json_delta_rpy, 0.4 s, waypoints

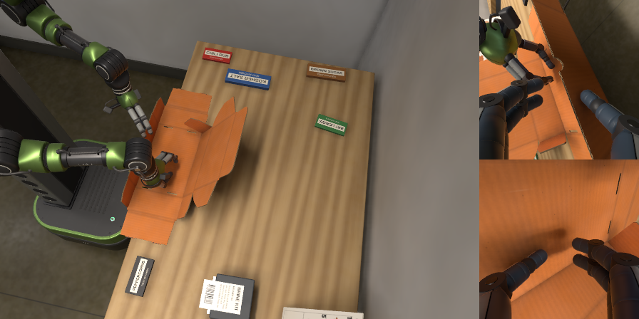R 482 -46 31, 18 57 -80, -1 82 58, 31, tips 0 -23 145, 12 24 147, -12 24 147. L 378 40 90, 57 -58 -58, -41 41 -82, 47, tips 0 36 147, 12 -27 146, -12 -28 146. Base. Camera 783 -508 1200, -6 42 -91, 98 20 2

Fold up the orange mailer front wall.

{"right": {"position": {"x": -3.1, "y": -0.9, "z": -13.0}, "rotation": {"roll": 0.2, "pitch": 0.5, "yaw": 0.0}, "grip": 0.52, "thumb": {"thumb_x": 0.0, "thumb_y": -34.6, "thumb_z": 1.8}, "index": {"index_x": 0.0, "index_y": 0.1, "index_z": -0.1}, "middle": {"middle_x": 0.0, "middle_y": 0.1, "middle_z": -0.1}}, "left": {"position": {"x": 53.0, "y": -3.6, "z": -8.9}, "rotation": {"roll": 3.9, "pitch": 3.9, "yaw": 0.2}, "grip": 0.26, "thumb": {"thumb_x": 0.0, "thumb_y": -13.6, "thumb_z": -2.5}, "index": {"index_x": 0.0, "index_y": -0.5, "index_z": -0.1}, "middle": {"middle_x": 0.0, "middle_y": -0.1, "middle_z": -0.1}}, "base": {"forward": 0.7, "left": -0.1, "turn_left": 0.0}}
